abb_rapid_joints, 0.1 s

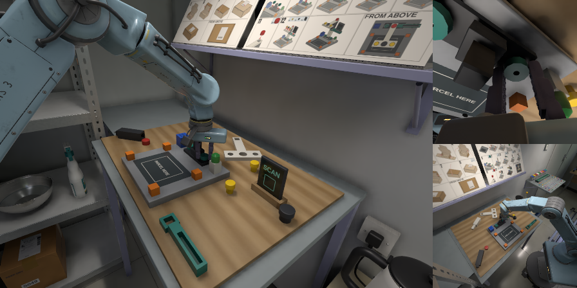R joints 8 41 -18 87 -2 63 -55, 601 -186 64, 0 0 -100, 13 -99 0, 26. Torso joints 465. Camera 43 -358 392, 87 19 -44, 24 -97 5
MoveAbsJ [7.5,41.4,-18.3,87.1,-2.2,63.3,-55.2], vmax, fine, tool0;
g_MoveTo 26.2;
Set_torso [464.9];

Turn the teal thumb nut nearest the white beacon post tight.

MoveAbsJ [10.0,40.5,-14.3,88.0,-5.2,62.1,-65.4], vmax, fine, tool0;
g_MoveTo 31.3;
